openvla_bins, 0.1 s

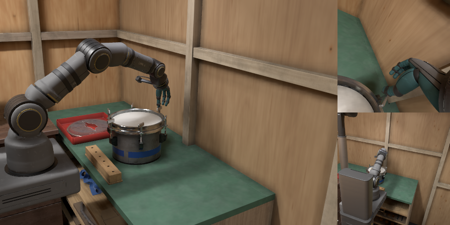R -28 -34 1475, -7 92 40, 47 -32 82, 33, tips 14 15 105, 20 60 105, 5 61 105. Base. Camera 618, 2 -95 -32

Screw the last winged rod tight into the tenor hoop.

128 128 128 128 128 128 95 128 129 127 128 128 128 128 128 128 128 128 128
